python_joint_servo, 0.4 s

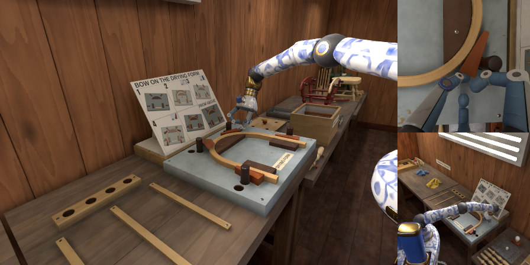R joints 77 73 13 40 13 75 2, 337 -557 62, 36 25 -90, 22 -96 -17, 13, tips 0 6 144, 16 10 108, -17 9 108. Torso joints 574. Base. Camera 648 295 414, -13 -92 -37, -98 17 -6
arm.servo_j([1.349, 1.277, 0.224, 0.698, 0.223, 1.315, 0.036])
arm.gripper.move(0.013)
arm.move_thumb(0.000, 0.006, 0.144)
arm.move_index(0.016, 0.010, 0.108)
arm.move_middle(-0.017, 0.009, 0.108)
torso.move(0.574)
base.move(0.000, 0.000, 0.000)

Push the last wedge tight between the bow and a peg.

arm.servo_j([1.334, 1.274, 0.232, 0.718, 0.232, 1.320, 0.040])
arm.gripper.move(0.027)
arm.move_thumb(0.000, -0.026, 0.156)
arm.move_middle(-0.016, 0.010, 0.109)
